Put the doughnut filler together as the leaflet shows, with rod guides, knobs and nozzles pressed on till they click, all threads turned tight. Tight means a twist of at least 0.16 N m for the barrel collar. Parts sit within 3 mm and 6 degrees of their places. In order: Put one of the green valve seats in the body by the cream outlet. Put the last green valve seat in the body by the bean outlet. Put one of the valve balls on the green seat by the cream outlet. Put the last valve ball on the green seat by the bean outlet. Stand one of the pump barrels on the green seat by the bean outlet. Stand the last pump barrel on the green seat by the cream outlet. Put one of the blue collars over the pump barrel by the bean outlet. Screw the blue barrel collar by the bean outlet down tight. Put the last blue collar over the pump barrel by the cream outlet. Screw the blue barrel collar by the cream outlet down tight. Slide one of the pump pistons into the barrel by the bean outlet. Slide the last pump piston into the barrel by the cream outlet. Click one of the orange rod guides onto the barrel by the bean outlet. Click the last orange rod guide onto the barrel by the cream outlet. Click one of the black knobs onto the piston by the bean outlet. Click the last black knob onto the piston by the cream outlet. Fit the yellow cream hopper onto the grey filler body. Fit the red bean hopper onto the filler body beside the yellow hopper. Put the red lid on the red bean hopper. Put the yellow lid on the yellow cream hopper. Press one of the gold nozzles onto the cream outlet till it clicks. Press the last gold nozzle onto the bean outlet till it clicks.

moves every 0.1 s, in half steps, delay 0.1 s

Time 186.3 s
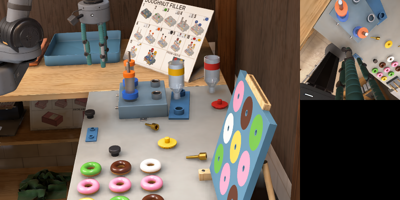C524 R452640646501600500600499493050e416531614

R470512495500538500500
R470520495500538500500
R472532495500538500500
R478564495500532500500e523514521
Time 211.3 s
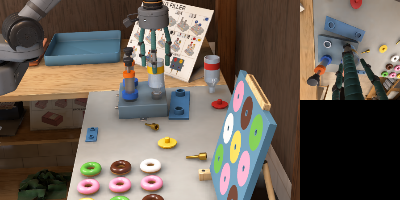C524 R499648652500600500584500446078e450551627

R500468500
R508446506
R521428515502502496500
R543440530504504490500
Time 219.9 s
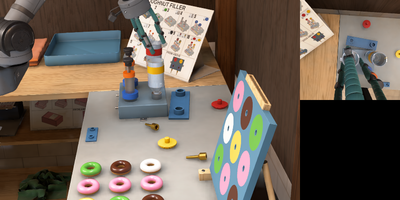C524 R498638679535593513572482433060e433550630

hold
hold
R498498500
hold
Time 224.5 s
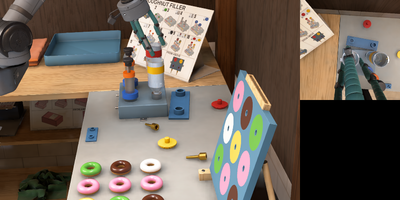C524 R498641680536592513572481433060e433551630

hold
R500504500
R500496500
R500488500
R500482500
R498486498
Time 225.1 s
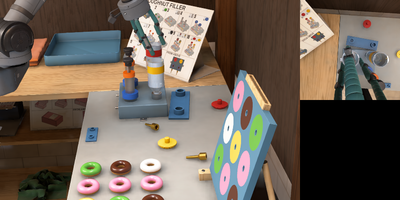C524 R498640680536592513572482433060e433551630

hold
hold
hold
R500510500
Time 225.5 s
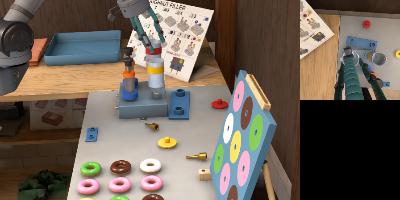C524 R498638680536592513572482433060e432550630

R498520498500500498500
R498520498
R498516498
hold
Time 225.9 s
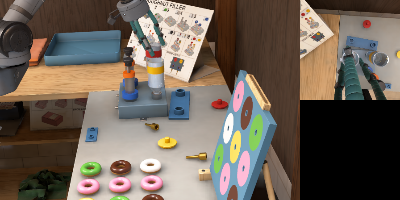C524 R498641679537592513572481433060e432551630

hold
hold
R500504500
R498496500
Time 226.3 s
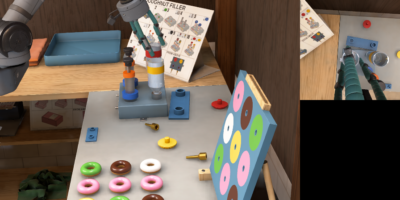C524 R498641679537592514572481433060e432551630

R498486500
R500480500
hold
hold
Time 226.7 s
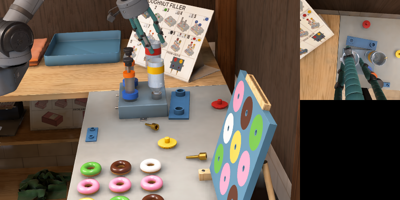C524 R497638679536592513572481433060e432550630

R500500500
hold
hold
R502510498
R504520498
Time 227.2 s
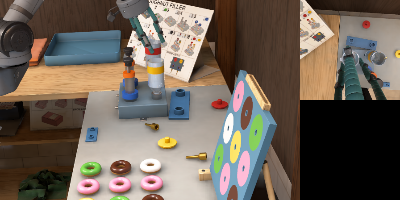C524 R497638679536592513572481433060e432550630

R504520500
R500514502
R498510500
R498504498500500502500
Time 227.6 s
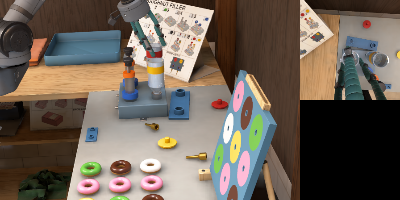C524 R498642679537592513572481433060e433551630

hold
R500500500
hold
R500508500
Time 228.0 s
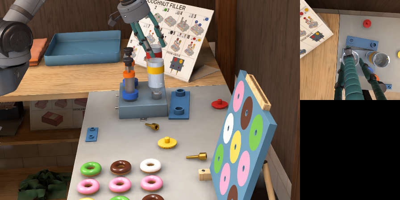C524 R498642679536592514572481433060e433551630

R500516500
R500516500
R500512500
R500508500
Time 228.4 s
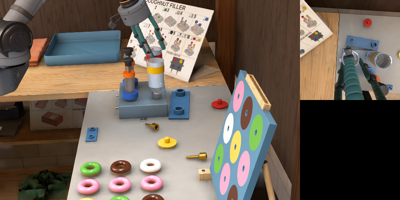C524 R498645679536592513572481433060e434552631

hold
hold
R500502500500500500511
hold
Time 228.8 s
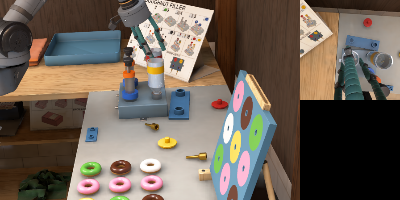C524 R498646679536592513572481433060e434553631

hold
hold
R500486500
R500462500
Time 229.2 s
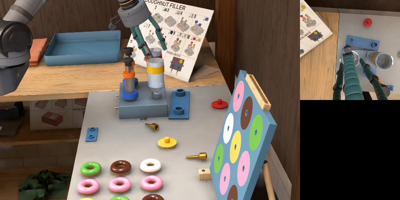C524 R498646679536592513572481433071e434553631

R512440495
R535428485500502502500
R563448475500506502500
R588488466498508502500
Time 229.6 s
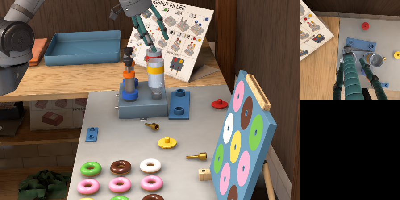C524 R501634678536592513572482433071e434549629

R600514458498508502500e566540503
R604522458500508500500e570550501
R602524456500508498500
R600530458498508498500
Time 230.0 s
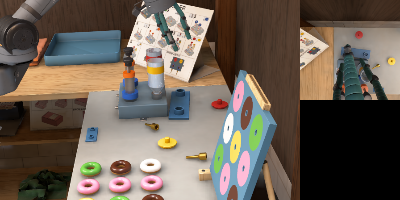C524 R522634669535593510568483429071e448556629

R598540462498508500500
R592552466500506500500
R581568467500506498500
R569582471498506496500
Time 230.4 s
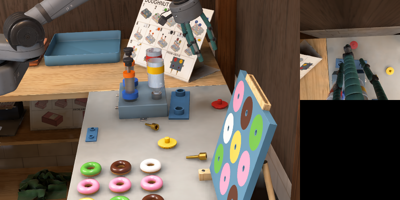C524 R543643661534594508564483425071e464569632

R553594478
R539602488500502498500
R524594491500502498500
R512576497
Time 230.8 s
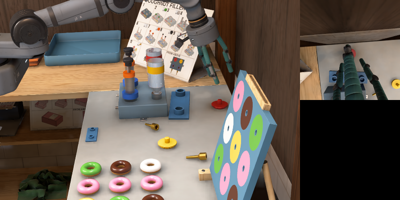C524 R555663656534594507562483424071e474587634

R504548500
R502520502
hold
hold
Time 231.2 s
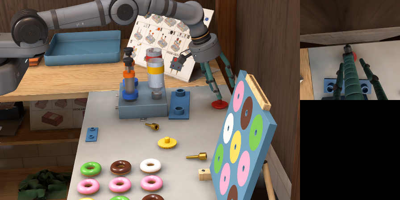C524 R557674656535594506562482423071e475594634

R500500500500500500464
hold
hold
hold
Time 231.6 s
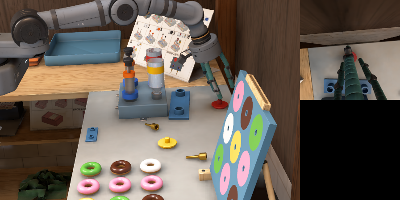C524 R557674655535593506561482423059e475594634

hold
hold
hold
hold
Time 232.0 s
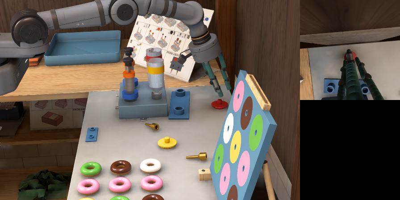C524 R557674656535593506562482423035e475594634

hold
R500510500
R500520502
R500528502
R500532502
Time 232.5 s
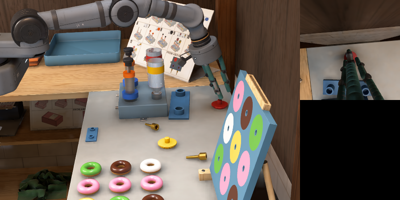C524 R557677656535593506562482423035e475596634

R500532502
R498528502
R500516500
hold
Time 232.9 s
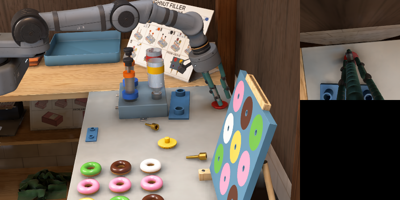C524 R556683656535593506562482423035e476600635

hold
R500502498500500500490
R500502498500500500490
R500502498500500500490
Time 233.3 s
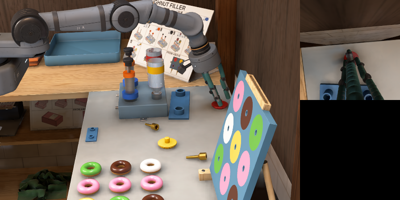C524 R556683656535593506561482423031e476600635

R502500500500500500472e498506498
Re498508498
hold
hold
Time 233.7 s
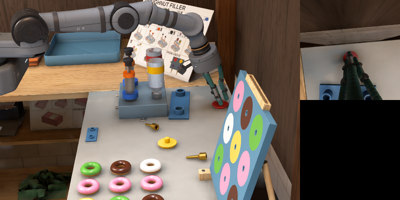C524 R556684656535593506561482423019e476601634

hold
hold
hold
R500486500
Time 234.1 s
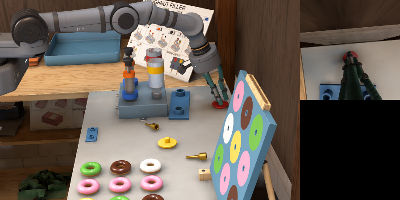C524 R556684656535593506561482423018e475601634

R500462500
R494434502
R486410503
R476398509
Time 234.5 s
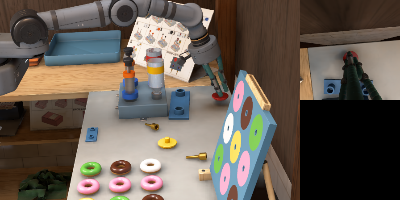C524 R556673656535593507561482423018e475595634

R465396513
R453404520
R441414523e454426496
R429424529e448432498
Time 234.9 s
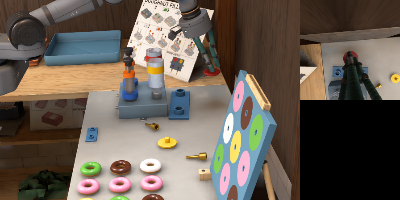C524 R548651660536593507561482423018e468577632

R421432533e440436497
R414444536
R408454540
R404458540
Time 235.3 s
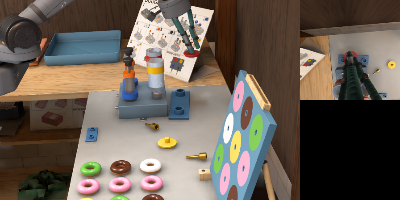C524 R530637667536593507561482423018e455562631

R404460540
R406466540
R406472542
R422492535
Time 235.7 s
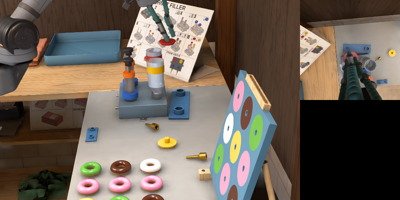C524 R509628676536593507561482423018e440551632

R453522520
R480532507
R494520504
R498504502500500500500
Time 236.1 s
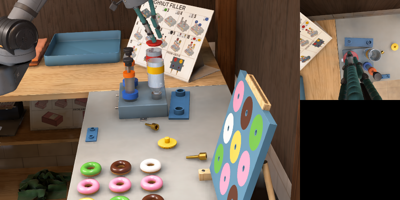C524 R500632679535593506561482423018e434549633

hold
R500500500
R500508500
R496522498
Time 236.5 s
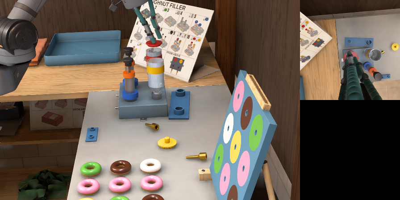C524 R499632680535593506561482423018e434549633

R494528498
R496524498
R498516500
hold
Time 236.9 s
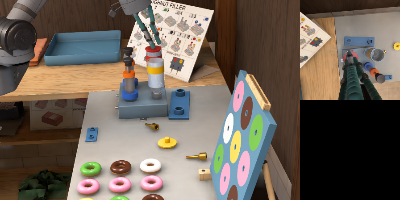C524 R499637679535593506561482423018e434551633

hold
hold
R500500500500500500511
hold
hold
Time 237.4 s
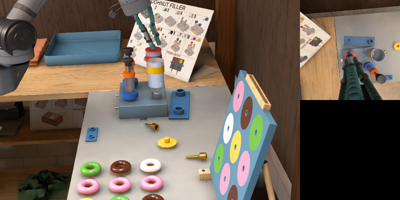C524 R499638679535593506561482423018e434551633

hold
hold
hold
R500486500
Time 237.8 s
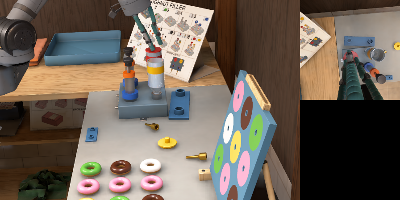C524 R499638679535593506561482423030e434551633

R500462498
R503450476500498502500
R505456440498494506500
R508478408496492510500
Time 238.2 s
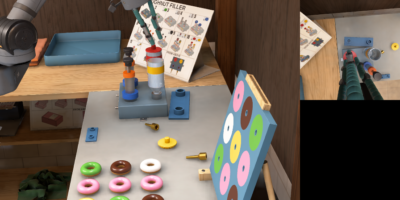C524 R499631678535594506562482424030e433548631

R508504396495490512500e503496440
R509520392495490514500
R509522392497490514500
R509522392497490514500
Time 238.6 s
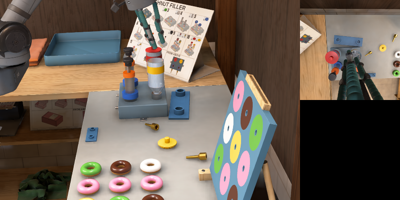C524 R501630656527596506569485429030e434546619

R509522390495490512500
R507522390495490512500
R507520392495492512500
R511522392495492512500
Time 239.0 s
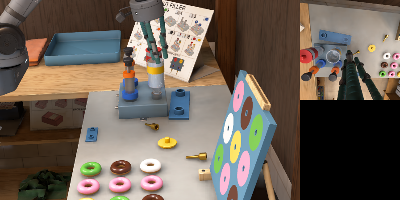C524 R503635632517598505575491435030e437546607

R509528394495490512500
R508540398493490512500
R508552404496490510500
R508566414496492510500e534546461
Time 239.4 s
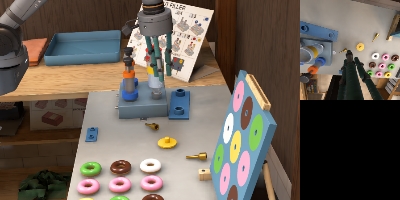C524 R505641608507600503580496440030e444550597

R505580426496494508500
R504592446496496506500
R504600464498496502500
R503592478498498500500
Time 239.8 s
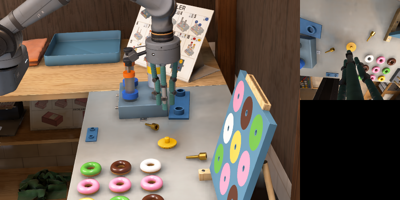C524 R506659592500600501583500445030e452562590

R501572488
R500544498
R500518502
hold
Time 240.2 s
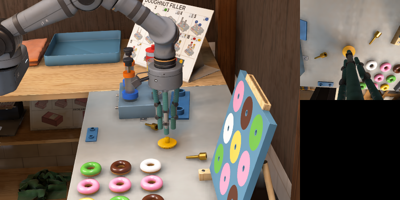C524 R507675588500600500584500445030e456570588

hold
R500520502
R498538502
R498542502
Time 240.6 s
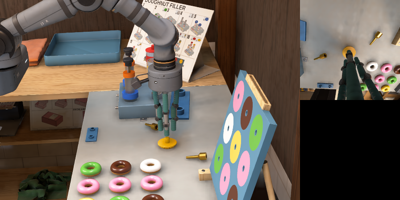C524 R507677588500600500584500445030e457571588

R500536500
R500520500
R500506502
hold
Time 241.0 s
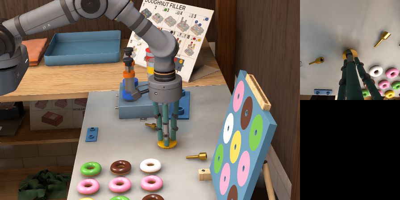C524 R506685589500600500584500445030e458576588

R500500500
R500500500500500500470
hold
hold
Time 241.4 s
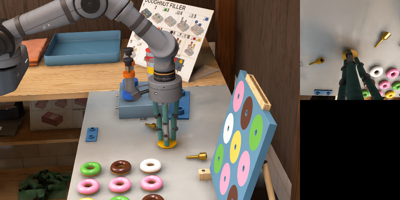C524 R506685589500600500584500445028e458576588

hold
hold
hold
hold
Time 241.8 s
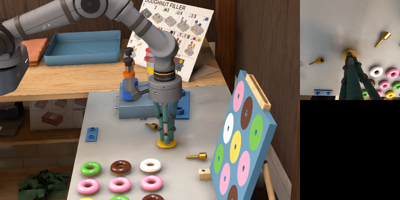C524 R506685589500600500584500445014e458576588

hold
R500496500
R500474500
R500448502e484474499
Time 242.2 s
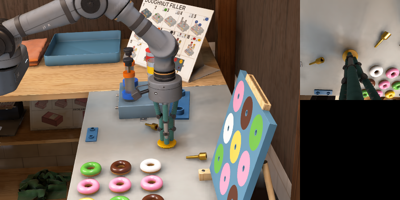C524 R506684589500600500584500445014e458576588

R498420508
R495402516
R497396532
R496400546
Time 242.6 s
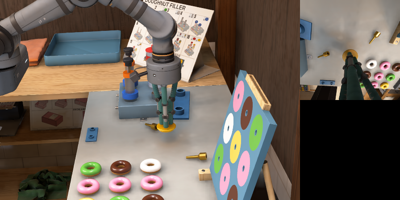C524 R506668591501600500584499445014e453566589

R493408562
R491418574
R490430584
R492442592
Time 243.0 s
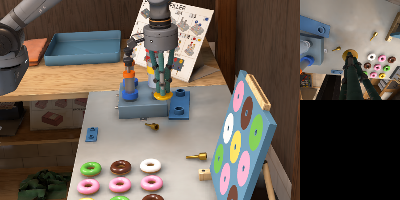C524 R505647603501600500584499445014e448555597

R492452600
R490460602
R490462604
R490464604e502500556
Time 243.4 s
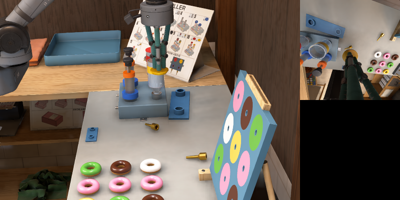C524 R502636625500600500584500445014e446550609

R489468606
R490478598
R493506568
R497532534
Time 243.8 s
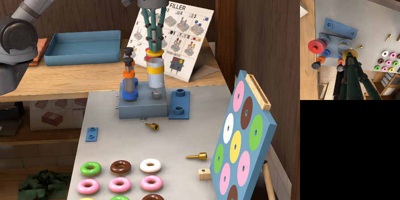C524 R500629647500600499584500445014e447550622

R500528510
R500508500
hold
hold
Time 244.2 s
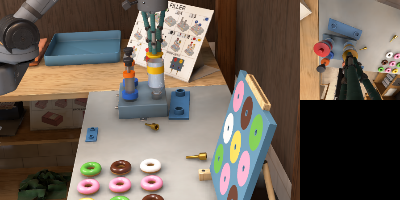C524 R499634652500600500584500445014e448552624

R504514498
R506528498
R504530498
R500520500
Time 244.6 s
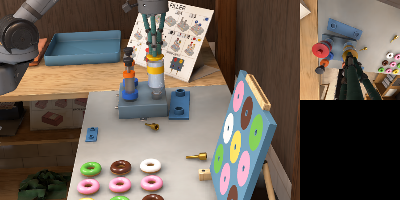C524 R500637652500600500584500445014e449553624

R500510500
hold
hold
R500504500500500500511
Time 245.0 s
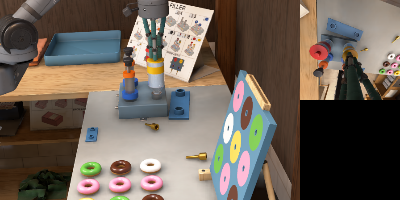C524 R500639652500600500584500445014e449554624

hold
hold
R502500500
R502496500
